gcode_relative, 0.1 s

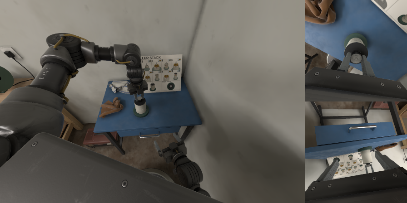R 346 19 870, 67 57 -47, -65 76 0, 110. L 527 245 951, 1 -1 -100, 69 -73 1, 32. Base. Head 18 50. Camera 123 24 1455, 61 20 -77, 31 -95 0

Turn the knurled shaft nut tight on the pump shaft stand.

T2 G91 G1 X0.0 Y0.1 Z0.4 A0.0 B0.0 C0.0 S26.8
